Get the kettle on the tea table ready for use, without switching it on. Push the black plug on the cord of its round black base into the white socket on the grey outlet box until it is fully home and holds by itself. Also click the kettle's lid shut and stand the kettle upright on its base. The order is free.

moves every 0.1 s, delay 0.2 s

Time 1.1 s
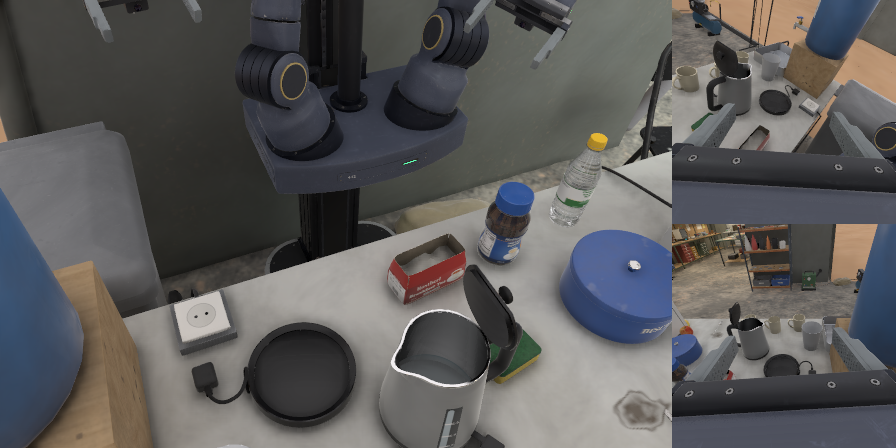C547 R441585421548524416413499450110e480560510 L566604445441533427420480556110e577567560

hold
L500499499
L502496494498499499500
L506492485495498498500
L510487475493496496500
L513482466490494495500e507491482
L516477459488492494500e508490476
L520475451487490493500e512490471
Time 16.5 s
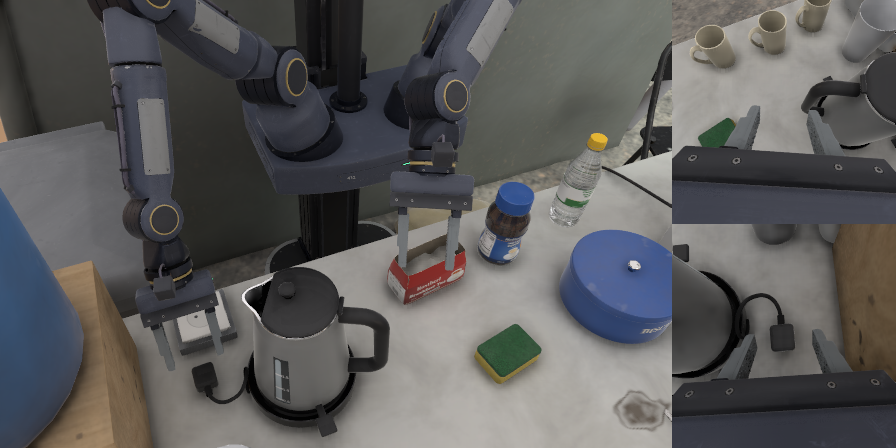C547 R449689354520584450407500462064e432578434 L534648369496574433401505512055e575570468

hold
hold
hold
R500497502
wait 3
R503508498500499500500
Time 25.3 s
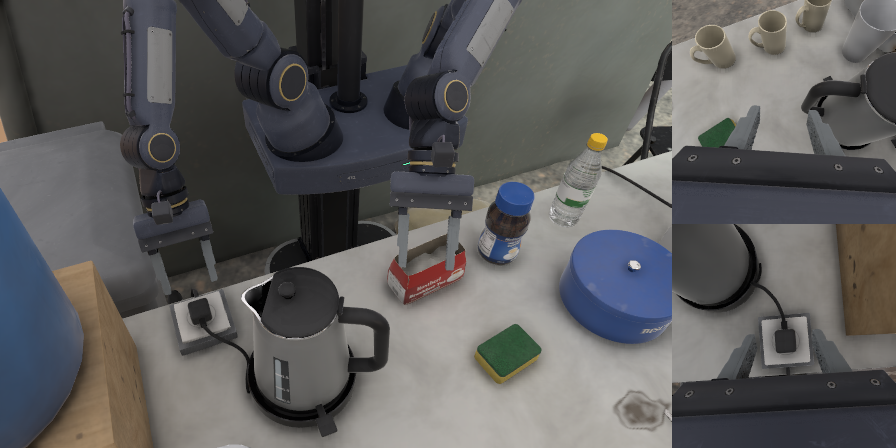C547 R443678382517588457407500462064e436565457 L534648369496574433401505512055e575570468

hold
hold
hold
hold
hold
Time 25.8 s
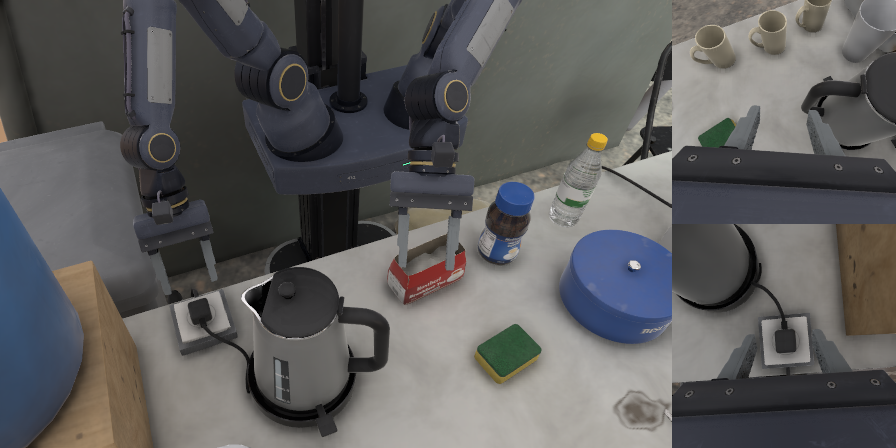C547 R443678382517588457407500462064e436565457 L534648369496574433401505512055e575570468

hold
hold
hold
hold
hold
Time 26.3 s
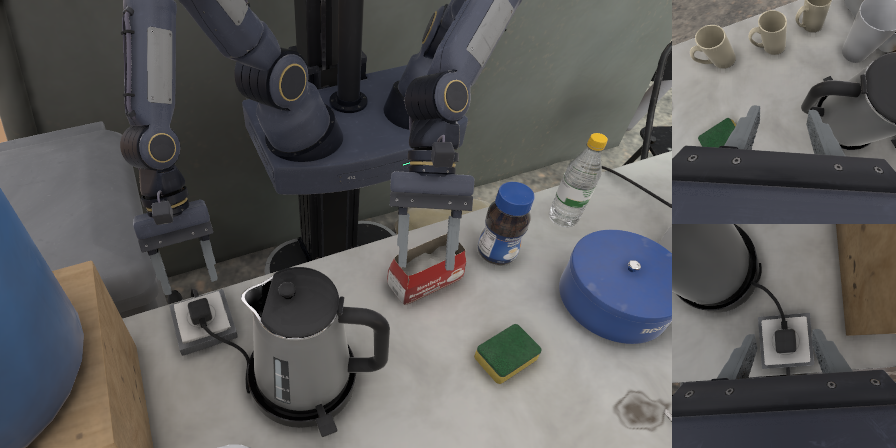C547 R443678382517588457407500462064e436565457 L534648369496574433401505512055e575570468

done
